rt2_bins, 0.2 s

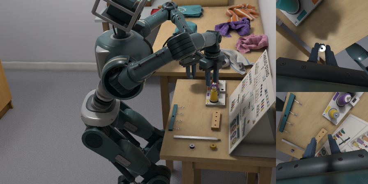R 416 -63 164, 0 -1 -100, 76 65 0, 34. L 332 201 51, 0 -1 -100, -86 -51 0, 19. Base. Camera 290 -1539 1021, -12 85 -52, 99 8 -9

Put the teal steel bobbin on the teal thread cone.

0 128 128 128 128 128 128 175 150 124 154 128 128 128 223 128 128 128
